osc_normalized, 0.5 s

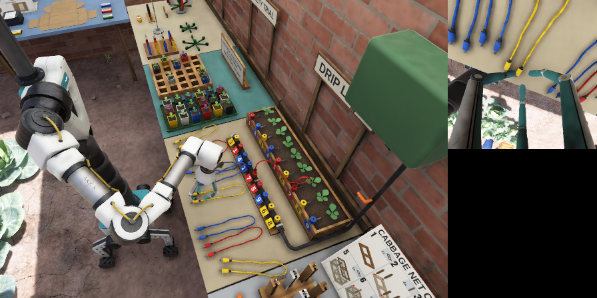R 459 -239 71, -22 -1 -98, 4 -100 0, 34, tips 0 -24 200, 20 12 199, -20 12 200. Base. Camera 469 -840 1156, 10 61 -79, 98 -18 -1

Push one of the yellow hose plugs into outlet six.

[-0.010, 0.002, -0.070, 0.000, 0.000, 0.000, 0.61, 0.000, 0.000, 0.000, 0.000, 0.000, 0.000, 0.000, 0.000, 0.000, 0.000, 0.000, 0.000]
